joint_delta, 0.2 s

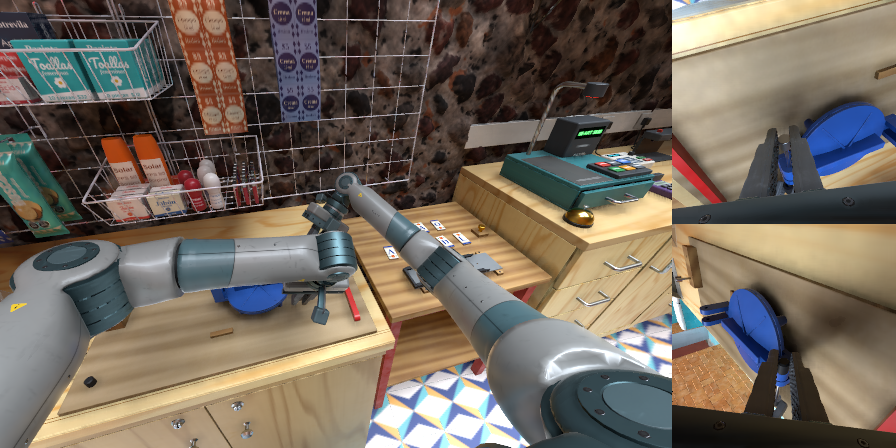R joints 54 32 -33 69 -82 102 33, 664 -205 66, -20 73 -66, -17 -68 -71, 15. L joints 86 -10 -98 95 -120 98 -92, 558 -167 57, 48 12 -87, 23 94 26, 15. Torso joints 695. Base. Camera 135 -44 585, 72 -38 -57, -47 -88 0

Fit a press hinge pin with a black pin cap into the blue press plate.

R500500500501500500500485 L501500499487499493490485 B500500500
